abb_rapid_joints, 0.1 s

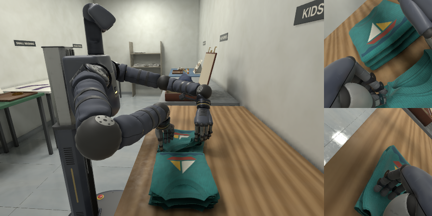R joints 48 73 -70 137 76 -46 -19, 333 -158 38, 4 3 -100, 22 97 4, 46, tips 15 16 125, 21 77 125, 4 78 125, -12 78 122, -27 80 109. L joints 75 -2 -82 63 103 -64 -49, 493 -176 65, -5 -3 -100, 27 96 -4, 0, tips 14 -42 125, 22 -52 126, 2 -51 126, -13 -47 122, -28 -49 109. Torso joints 642. Base. Camera 261 -907 443, 9 95 -29, 99 -10 -2
T_ROB_R: MoveAbsJ [47.7,72.7,-70.4,136.9,76.1,-46.2,-18.8], vmax, fine, tool0;
T_ROB_R: g_MoveTo 46.4;
T_ROB_R: Set_thumb [15.1,15.9,124.6];
T_ROB_R: Set_index [21.1,77.1,125.3];
T_ROB_R: Set_middle [4.1,77.6,125.5];
T_ROB_R: Set_ring [-12.5,77.7,121.7];
T_ROB_R: Set_little [-27.3,79.8,109.1];
T_ROB_L: MoveAbsJ [75.1,-1.9,-82.3,62.6,103.0,-63.7,-48.8], vmax, fine, tool0;
T_ROB_L: g_MoveTo 0.0;
T_ROB_L: Set_thumb [14.3,-42.1,124.9];
T_ROB_L: Set_index [22.0,-52.1,126.1];
T_ROB_L: Set_middle [1.7,-50.8,126.0];
T_ROB_L: Set_ring [-12.6,-46.7,121.6];
T_ROB_L: Set_little [-27.9,-49.0,109.5];
Set_torso [641.6];
Set_base [0.0,0.0,0.0];

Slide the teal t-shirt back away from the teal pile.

T_ROB_R: MoveAbsJ [48.7,70.7,-70.5,136.9,74.1,-50.0,-15.9], vmax, fine, tool0;
T_ROB_R: Set_thumb [15.1,15.7,124.4];
T_ROB_R: Set_index [20.3,78.0,125.7];
T_ROB_R: Set_middle [4.1,78.1,125.1];
T_ROB_R: Set_ring [-12.6,77.2,121.5];
T_ROB_R: Set_little [-27.2,79.9,109.0];
T_ROB_L: Set_thumb [20.1,-81.1,102.9];
T_ROB_L: Set_index [18.8,-30.1,115.9];
T_ROB_L: Set_middle [5.1,-38.0,119.1];
T_ROB_L: Set_ring [-12.6,-47.4,121.4];
T_ROB_L: Set_little [-27.6,-49.7,109.4];
Set_base [-0.1,0.0,0.0];
